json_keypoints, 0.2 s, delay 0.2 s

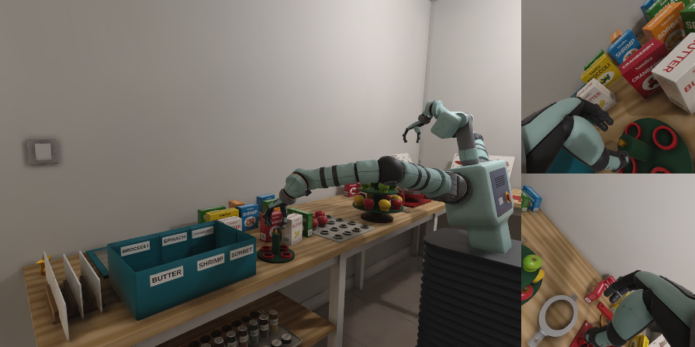R 454 -298 413, 0 0 -100, 100 0 0, 51, tips 12 7 104, 18 71 105, 4 71 105. L 497 694 120, 0 0 -100, -96 -27 0, 42, tips 13 -12 104, 18 -67 105, 4 -67 106. Base. Camera -306 1463 479, 75 -64 -15, -65 -76 1
{"right": {"points": [454.0, -297.7, 533.4, 418.6, -298.1, 413.3, 490.0, -297.8, 413.4], "thumb": [12.4, 7.2, 104.3], "index": [18.0, 71.3, 105.3], "middle": [3.5, 70.9, 105.0]}, "left": {"points": [497.7, 694.0, 240.3, 467.2, 685.4, 120.5, 527.4, 702.0, 120.2], "thumb": [12.7, -11.9, 104.2], "index": [18.1, -66.7, 105.4], "middle": [3.7, -67.0, 105.6]}, "base": [0.0, 0.0, 0.000]}

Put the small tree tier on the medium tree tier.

{"right": {"points": [454.5, -297.6, 533.2, 419.0, -297.9, 413.1, 490.5, -297.6, 413.3], "thumb": [12.5, 6.4, 104.3], "index": [17.9, 71.5, 105.3], "middle": [2.8, 71.0, 104.9]}, "left": {"points": [497.1, 694.4, 197.6, 470.5, 686.8, 77.7, 522.9, 701.3, 77.5], "thumb": [12.7, -16.9, 104.2], "index": [18.1, -61.7, 105.4], "middle": [3.7, -62.0, 105.6]}, "base": [0.0, -0.1, 0.000]}
